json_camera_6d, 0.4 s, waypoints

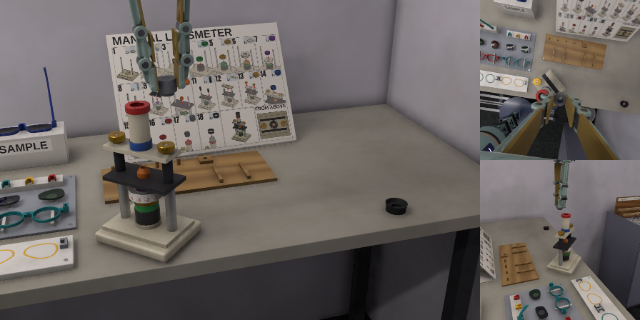R -119 -140 903, 3 90 44, 96 -15 25, 30. Base. Camera 547, -1 -91 -42
{"arm": {"position": [-0.119, -0.140, 0.903], "rotation": [-0.288, -0.413, 0.864, 0.957, -0.149, 0.248], "gripper": 0.030}, "base": [0.000, 0.000, 0.000]}

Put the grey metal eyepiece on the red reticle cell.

{"arm": {"position": [-0.165, -0.127, 0.883], "rotation": [-0.300, -0.403, 0.865, 0.954, -0.133, 0.269], "gripper": 0.000}, "base": [0.000, 0.000, 0.000]}
